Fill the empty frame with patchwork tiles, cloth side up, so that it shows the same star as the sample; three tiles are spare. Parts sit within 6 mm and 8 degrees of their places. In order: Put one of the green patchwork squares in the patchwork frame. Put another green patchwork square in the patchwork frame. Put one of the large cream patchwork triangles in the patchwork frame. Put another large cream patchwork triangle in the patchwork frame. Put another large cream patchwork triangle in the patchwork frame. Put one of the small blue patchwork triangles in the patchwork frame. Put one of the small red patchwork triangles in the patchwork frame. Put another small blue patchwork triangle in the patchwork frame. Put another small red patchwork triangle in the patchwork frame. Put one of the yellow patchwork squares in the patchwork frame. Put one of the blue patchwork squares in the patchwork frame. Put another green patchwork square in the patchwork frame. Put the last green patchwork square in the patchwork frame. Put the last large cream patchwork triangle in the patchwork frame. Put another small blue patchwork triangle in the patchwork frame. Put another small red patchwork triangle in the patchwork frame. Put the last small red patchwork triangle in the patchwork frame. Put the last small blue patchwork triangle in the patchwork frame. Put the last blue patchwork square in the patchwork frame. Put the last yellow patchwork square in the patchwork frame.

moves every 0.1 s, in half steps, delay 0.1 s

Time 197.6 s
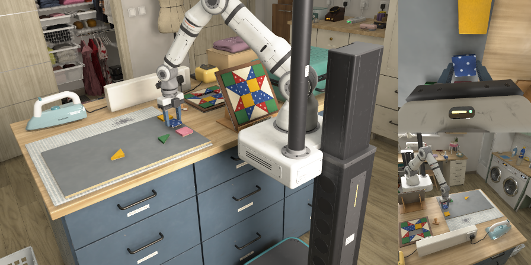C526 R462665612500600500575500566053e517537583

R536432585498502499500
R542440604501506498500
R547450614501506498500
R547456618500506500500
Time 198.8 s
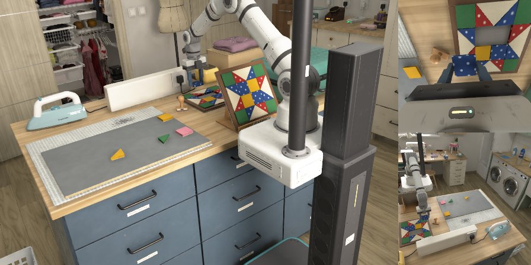C526 R489648681500600499583501556053e536545614

R525536566
R515522541
R507510517
hold
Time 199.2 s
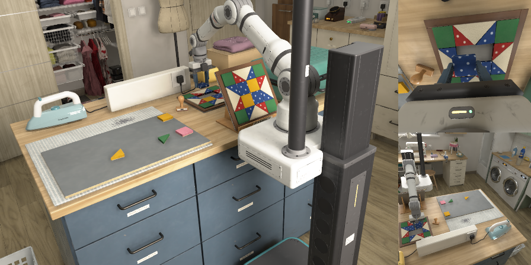C526 R495656697500600500584501555053e537556624

R498498499
hold
R500502500
R500516500
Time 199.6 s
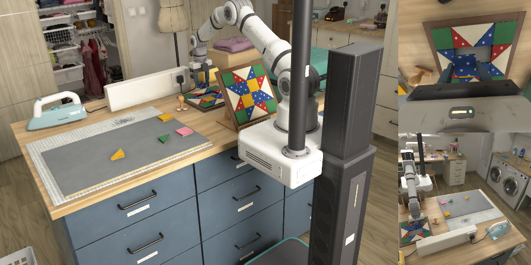C526 R495656697500600500584500555053e537556624

R499532502
R499544502
R500550500
R500542500
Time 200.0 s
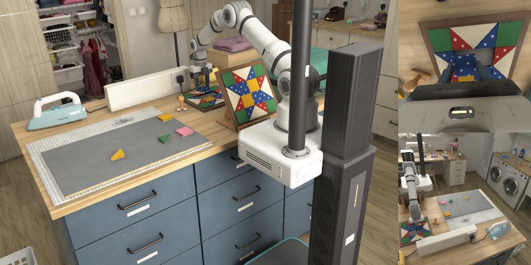C526 R495662698500600500584500555053e536560626

R500530500
R498514499
R496506499500500500510
R496500499501500498509
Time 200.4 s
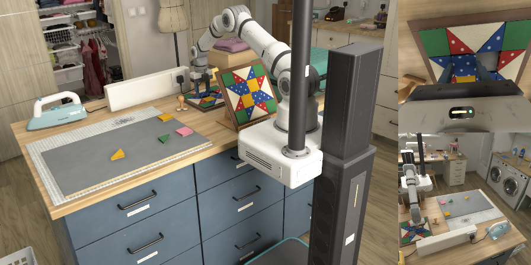C526 R495669698500600500584500555053e535563628

R498500499
R500500500500500500500
hold
hold
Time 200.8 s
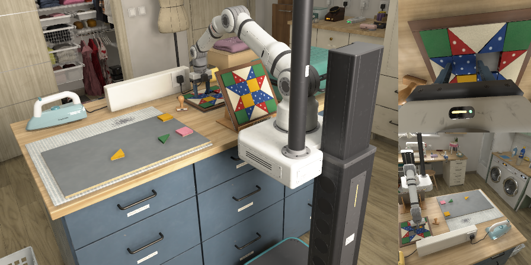C526 R494670698500600500584500555062e535564628

hold
R500484500
R499468496
R493448478500498500500
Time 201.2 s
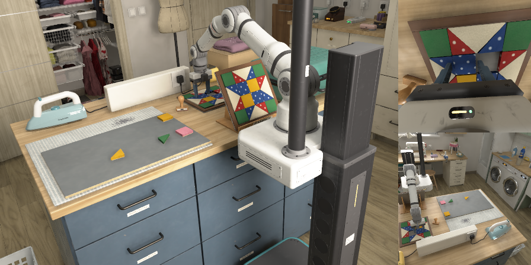C526 R494669698500600500584500555062e535563627

R483434458500496500507
R475426434500496500500
R467428414500496500500
R462434404498496499500
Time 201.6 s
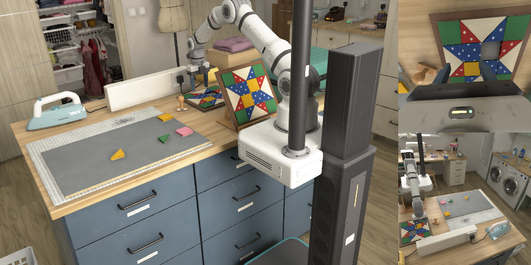C526 R491655689500600500582500557069e535552620

R456448397
R451474394
R444500393500502500500
R439522398500504500500
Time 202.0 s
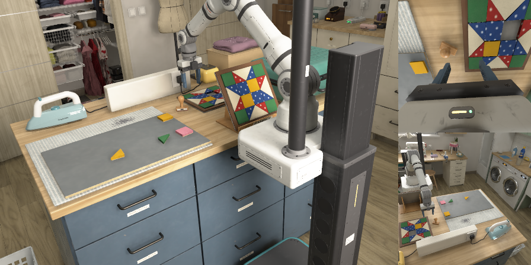C526 R482645667500600500581500558069e533539605

R435536403
R424542414
R418544425499498502500
R416544437499496502500
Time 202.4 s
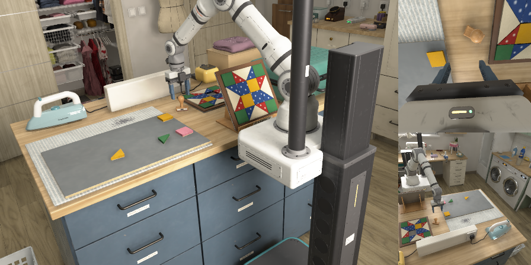C526 R467651646501600500582499557069e525539596

R425538448
R444526466500498500500
R467514480
R486506491
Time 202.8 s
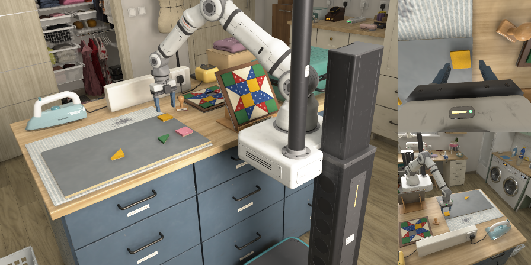C526 R451660635500600500581499558069e514546593

hold
R500500500
hold
R500502500
R504514499
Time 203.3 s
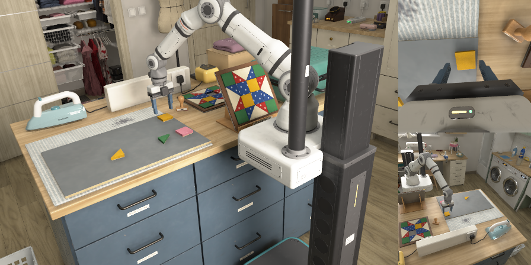C526 R450660633500600500581500558069e513547592

R506528500
R506536500500498500500
R503534499500498500481
R500522500
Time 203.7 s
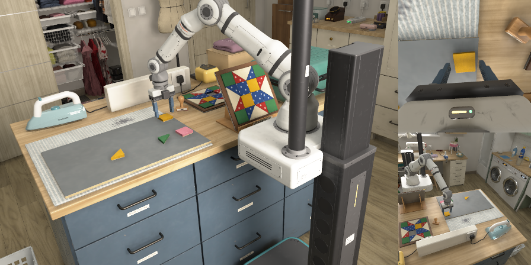C526 R451666633500600500581500559069e512549593

R500510500
hold
hold
hold
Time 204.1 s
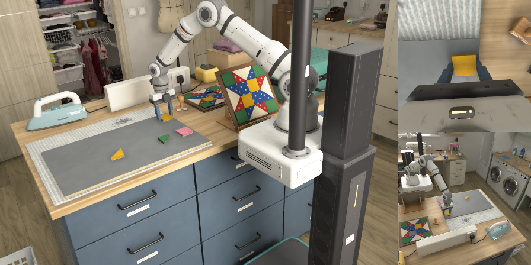C526 R451669633500600500581500559054e511550594

hold
R500500500500500500496
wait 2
R500484500
R503462503
R513432517
R525410536
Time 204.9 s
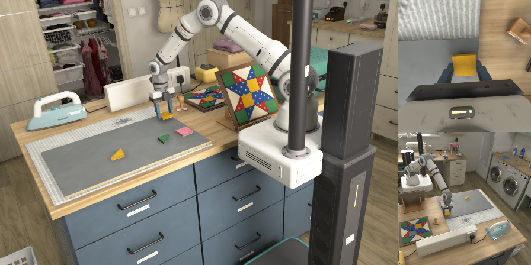C526 R451665634500600500581500559053e512548593

R545406560498502499500
R561418579
R573442594500502500500
R579466600
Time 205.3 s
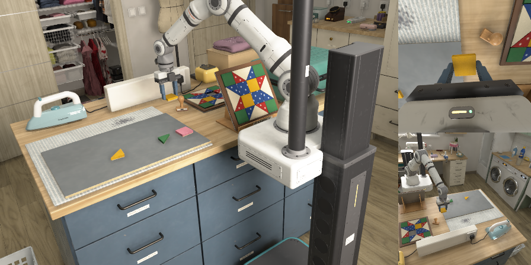C526 R460646646500600500581500558053e522540596

R584486604500502500500
R586502605
R586512605501504498500
R584520604
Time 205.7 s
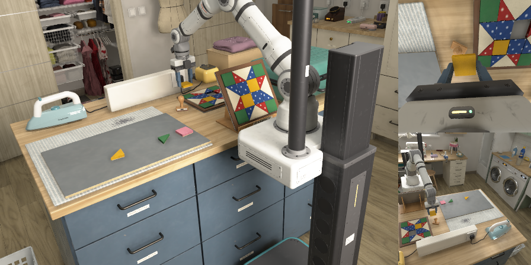C526 R477642668499600499582501557053e532540606

R582526603502502501500
R581534601502502501500
R576542592
R565546580
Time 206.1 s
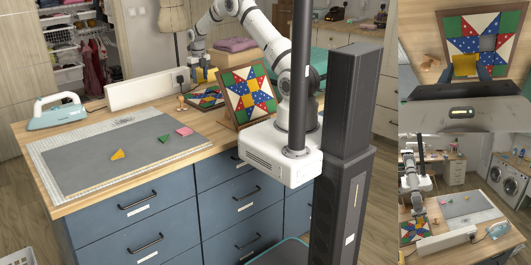C526 R496648691500600499583501556053e539548619

R547536559
R528522535
R512510515
hold
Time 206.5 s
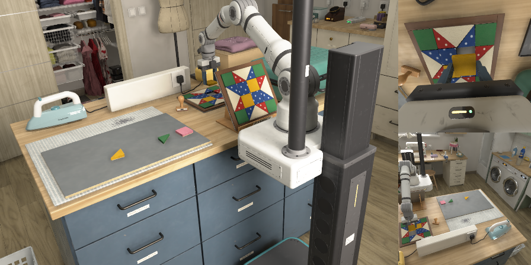C526 R506656704500600500583500555053e543558628

R500500500500502500500
hold
hold
R501516498
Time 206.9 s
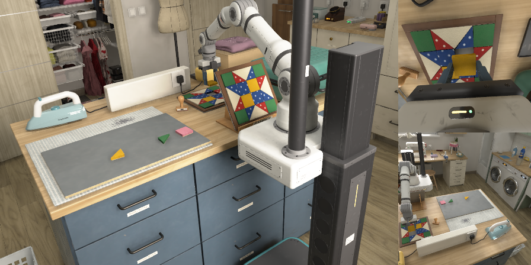C526 R507656705500600500584500555053e543558628

R501534498
R503546499
R502548501
R501542498
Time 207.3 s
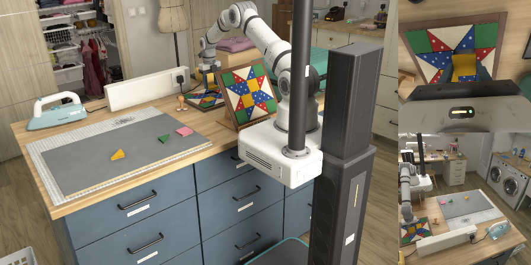C526 R507662705500600500584500555053e542561630

R500530500
R500516500
R500506500500500500510
R500500500500500500509
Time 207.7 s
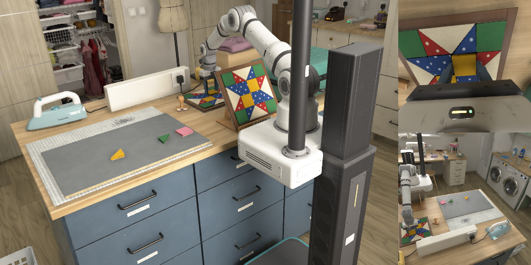C526 R507670705500600500584500555053e541565631

hold
hold
hold
hold
R500484500
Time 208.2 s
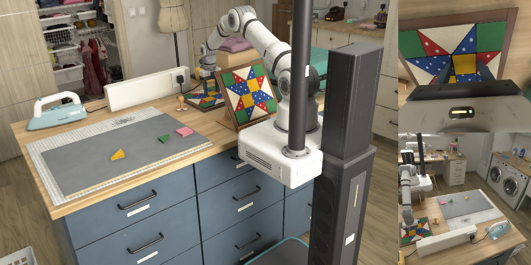C526 R507670705500600500584500555062e541565632

R501464498500500500540
R499430497500500500540
R496402494500500500540
R491378488500500500540
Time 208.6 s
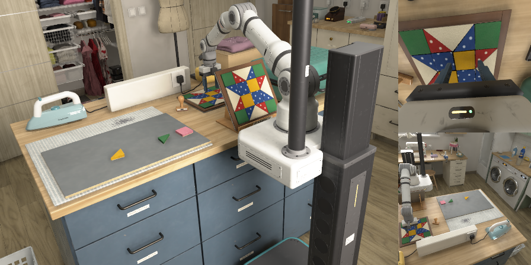C526 R507662705500600500584500555062e542561630

R487368483500500500539
R483376481
R483394481
R488426485
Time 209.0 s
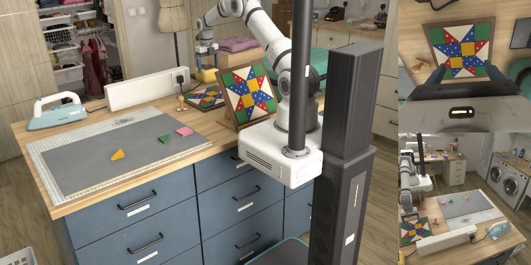C526 R504635702500600500584500555098e544548622

R493456491
R498482495
R498494499
hold
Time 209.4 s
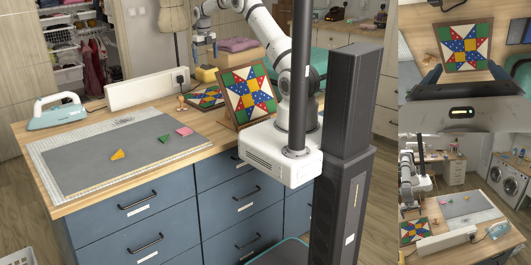C526 R502624699500600500584500555110e544544618

hold
hold
hold
hold
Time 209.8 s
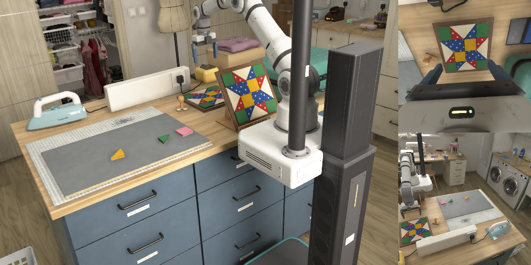C526 R502623699500600500584500555110e544545619

hold
R501500498
hold
hold
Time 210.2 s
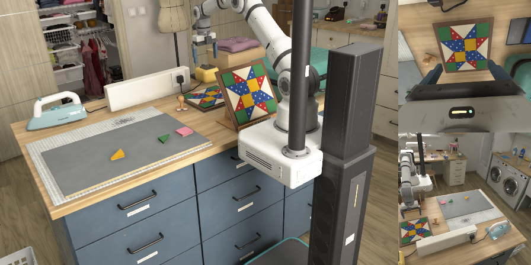C526 R502624699500600500584500555110e544544619

done
